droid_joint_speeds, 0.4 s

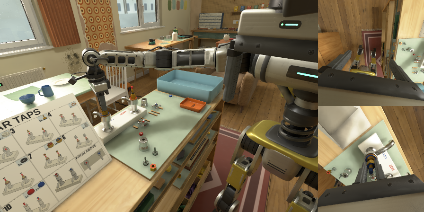R joints 73 64 -56 54 -107 100 -8, 461 -572 168, 0 0 -100, -12 -99 0, 21. L joints 131 10 -101 78 -50 96 -114, 404 -1 390, 0 0 -100, 0 -100 0, 110. Torso joints 468. Base. Camera 649 60 513, -53 -68 -50, -78 63 -4

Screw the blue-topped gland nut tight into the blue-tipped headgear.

[0.06, 0.01, -0.09, 0.00, 0.05, -0.01, 2.02, 1.00, 0.01, 0.00, 0.00, -0.01, 0.00, 0.01, -0.01, 0.00, -0.005, 0.000, 0.000, 0.000]
